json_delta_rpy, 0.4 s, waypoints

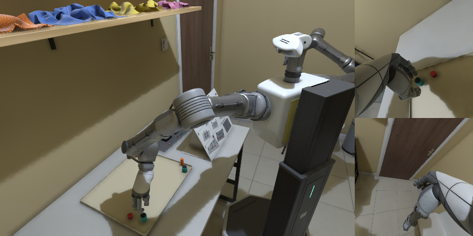R 426 -522 362, 0 0 -100, 100 0 0, 104, tips 9 -10 133, 25 112 135, 7 113 135, -11 113 131. L 80 740 79, 0 -1 -100, 80 -61 0, 36, tips 14 -25 134, 25 -76 135, 7 -77 135, -11 -43 71. Base. Camera -539 856 819, 78 -38 -49, -46 -89 -5

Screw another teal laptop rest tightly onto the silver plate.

{"right": {"position": {"x": 0.2, "y": 0.1, "z": -0.1}, "rotation": {"roll": 0.1, "pitch": 0.0, "yaw": 0.0}}, "left": {"position": {"x": -22.6, "y": 8.6, "z": -16.1}, "rotation": {"roll": 0.2, "pitch": 0.1, "yaw": 0.0}, "grip": 0.35, "thumb": {"thumb_x": -0.3, "thumb_y": 0.7, "thumb_z": 0.0}, "middle": {"middle_x": 0.0, "middle_y": -0.6, "middle_z": -0.6}, "ring": {"ring_x": 0.0, "ring_y": 0.0, "ring_z": 0.1}}, "base": {"forward": 0.0, "left": 0.1, "turn_left": 0.0}}
